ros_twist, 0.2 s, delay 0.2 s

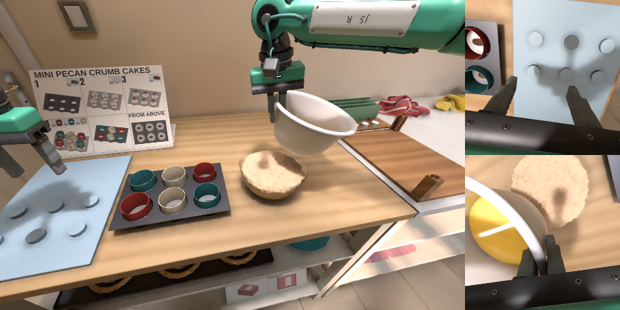R 564 -123 1047, 2 -17 -99, 12 98 -17, 12. L 420 386 1008, 0 0 -100, -8 100 0, 71. Base. Head -1 38. Camera 141 -1 1256, 79 -2 -62, -2 -100 0

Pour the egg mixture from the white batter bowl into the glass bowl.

right_twist: {linear: {x: 0.048, y: 0.206, z: 0.029}, angular: {x: 0.33, y: -0.02, z: -0.39}}
right_gripper: {position: 0.000}
left_twist: {linear: {x: 0.000, y: 0.000, z: 0.000}, angular: {x: 0.00, y: 0.00, z: 0.00}}
left_gripper: {position: 0.071}
cmd_vel: {linear: {x: 0.000, y: 0.000}, angular: {z: 0.00}}
head: {pan: 0.00, tilt: 0.00}
